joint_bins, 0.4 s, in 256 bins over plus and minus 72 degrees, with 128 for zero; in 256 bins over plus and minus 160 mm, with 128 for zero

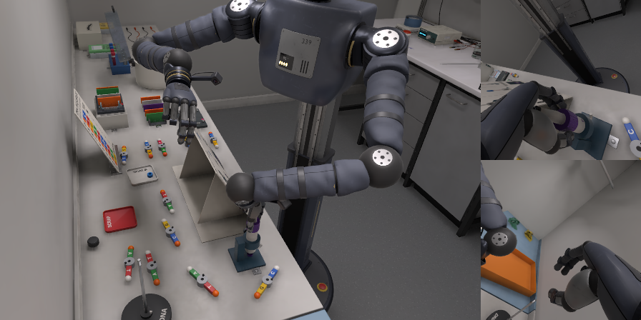R joints 57 48 -61 123 39 -40 23, 537 -45 427, 49 30 -82, 46 70 54, 31, tips 15 23 124, 24 70 126, 6 70 125, -10 40 66, -21 39 59. L joints 59 26 -85 81 99 -87 -109, 406 87 149, 0 -1 -100, 95 32 0, 39, tips 15 -20 124, 24 -73 125, 6 -74 125, -10 -40 66, -21 -39 60. Torso joints 902. Base. Camera 1081 496 902, -68 -47 -57, -60 80 6

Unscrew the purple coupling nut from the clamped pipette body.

128 128 128 128 128 128 128 84 128 128 128 128 128 128 128 128 128 128 128 128 128 128 128 139 110 108 125 112 104 70 104 128 128 128 128 128 128 128 128 128 128 128 128 128 128 128 128 128 128 128
